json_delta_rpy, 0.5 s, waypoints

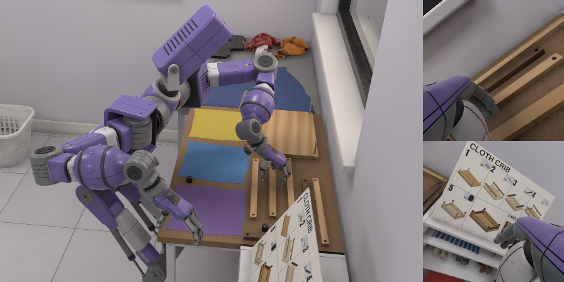R 336 -466 202, 0 0 -100, 100 0 0, 96, tips 15 -12 123, 21 106 124, 4 106 125, -13 107 122. L 478 85 37, 0 0 -100, -97 -24 0, 46, tips 15 -16 124, 24 -77 125, 6 -77 125, -10 -40 66. Base. Camera 766 -1519 1209, -26 80 -53, 94 33 3

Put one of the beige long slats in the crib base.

{"right": {"position": {"x": 0.0, "y": 0.2, "z": 0.7}, "rotation": {"roll": 0.0, "pitch": -0.1, "yaw": 0.0}}, "left": {"position": {"x": 0.2, "y": 0.6, "z": -20.2}, "rotation": {"roll": -0.2, "pitch": -0.1, "yaw": -0.1}, "thumb": {"thumb_x": 0.0, "thumb_y": 0.1, "thumb_z": 0.0}, "index": {"index_x": 0.1, "index_y": 0.4, "index_z": 0.1}, "middle": {"middle_x": 0.3, "middle_y": 0.0, "middle_z": 0.2}, "ring": {"ring_x": 0.1, "ring_y": 0.6, "ring_z": -0.6}}}
